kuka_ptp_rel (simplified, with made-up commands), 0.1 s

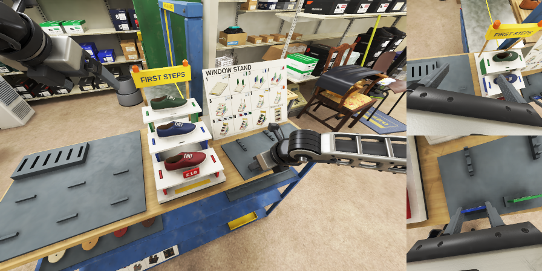R joints 79 60 -104 120 -127 55 49, 434 -199 896, 39 17 -91, 39 -92 0, 49. L joints 101 69 -74 121 -103 87 52, 466 280 1180, 62 0 -79, 0 -100 0, 110. Torso joints 458. Base. Camera 122 1 1336, 72 0 -69, 1 -100 0

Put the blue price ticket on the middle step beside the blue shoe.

R: PTP_REL {A1 0.67, A2 0.32, A3 0.39, A4 0.58, A5 0.88, A6 0.69, A7 -0.32}
R: GRIP(38.7)
